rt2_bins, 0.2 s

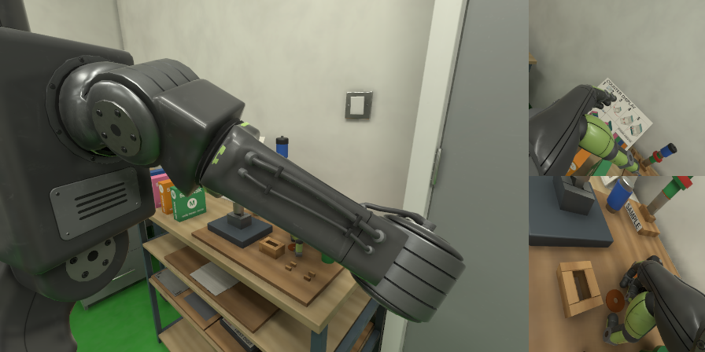R 437 -270 808, 0 -1 -100, 91 41 0, 29, tips 15 16 107, 16 77 107, 6 43 74, -10 40 66, -21 39 60. L 429 298 1220, 53 -81 -25, -84 -54 -3, 96, tips 15 12 123, 21 -106 124, 4 -106 125, -13 -107 122, -28 -104 102. Base. Camera -175 -440 1213, 88 38 -29, 39 -92 -1

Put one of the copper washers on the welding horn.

0 128 128 128 128 128 128 198 129 133 127 128 124 128 128 128 128 128 128 128 128 128 128 128 128 128 128 128 128 0 128 128 128 128 128 128 128 128 128 128 128 128 128 128 128 128 128 128
